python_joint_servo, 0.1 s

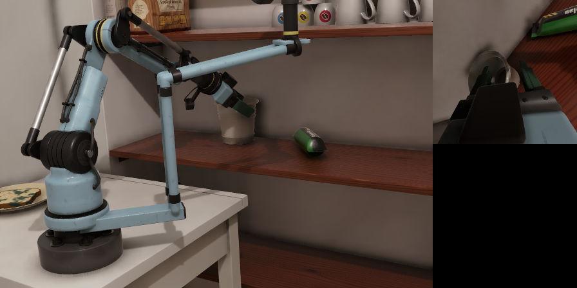R joints 39 36 114 -31 42 67, 449 -456 118, 37 -73 -57, -91 -15 -39, 64. Camera -1015 -71 380, 95 -20 -24, -22 -97 -6
arm.servo_j([0.678, 0.635, 1.998, -0.540, 0.729, 1.173])
arm.gripper.move(0.064)

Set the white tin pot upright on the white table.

arm.servo_j([0.696, 0.694, 1.987, -0.496, 0.728, 1.127])
